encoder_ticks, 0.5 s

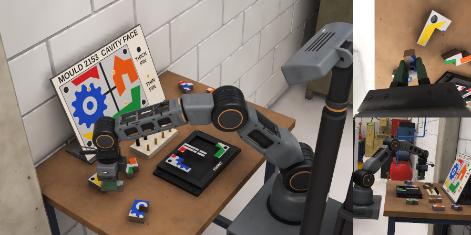R joints -39 37 71 0 72 8, 489 346 73, 1 1 -100, 52 -86 0, 21. Torso joints 384. Base. Camera -335 1098 1165, 48 -63 -62, -80 -60 -2
1606,2467,2852,2050,2864,2136,21,384,0,0,2048

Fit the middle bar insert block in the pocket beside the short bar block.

1681,2208,3242,2053,2739,1752,10,384,0,0,2048
